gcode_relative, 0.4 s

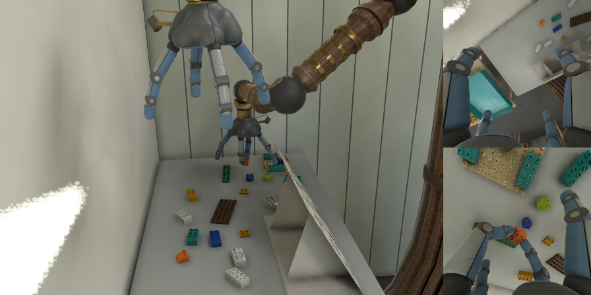R 446 -608 84, 1 0 -100, 55 83 0, 25, tips 0 -22 178, 121 0 175, -1 23 178, -116 0 177. L 773 152 551, 0 0 -100, 0 -100 0, 195, tips 0 110 179, 110 0 179, 0 -110 179, -110 0 179. Camera 964 912 769, -25 -90 -37, -96 28 -5

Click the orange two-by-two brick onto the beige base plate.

T1 G91 G1 X-91.5 Y4.6 Z-3.3 A-0.2 B0.1 C8.7 S10.1
T1 M100 (index) -3.3 0.0 1.7
T2 G91 G1 X0.0 Y-0.1 Z0.0
